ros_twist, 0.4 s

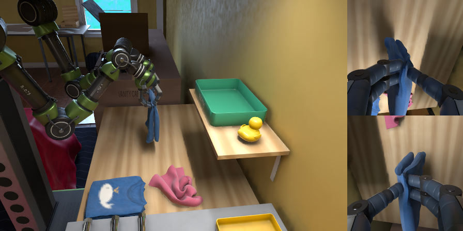R 567 -62 284, 21 3 -98, -98 0 -21, 3, tips 0 -10 142, 12 10 144, -12 10 145. L 565 71 283, 21 -3 -98, 98 6 21, 4, tips 0 10 142, 12 -11 144, -12 -11 145. Base. Camera 538 -981 776, 12 85 -51, 99 -12 2

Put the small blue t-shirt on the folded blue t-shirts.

right_twist: {linear: {x: 0.001, y: 0.001, z: -0.001}, angular: {x: 0.00, y: 0.00, z: 0.00}}
right_gripper: {position: 0.000}
right_thumb: {thumb_x: 0.000, thumb_y: 0.000, thumb_z: 0.000}
right_index: {index_x: 0.000, index_y: 0.000, index_z: 0.000}
right_middle: {middle_x: 0.000, middle_y: 0.000, middle_z: 0.000}
left_twist: {linear: {x: 0.001, y: 0.001, z: -0.001}, angular: {x: 0.00, y: 0.00, z: 0.00}}
left_gripper: {position: 0.000}
left_thumb: {thumb_x: 0.000, thumb_y: 0.000, thumb_z: 0.000}
left_index: {index_x: 0.000, index_y: 0.000, index_z: 0.000}
left_middle: {middle_x: 0.000, middle_y: 0.000, middle_z: 0.000}
cmd_vel: {linear: {x: -0.036, y: -0.257}, angular: {z: -0.002}}
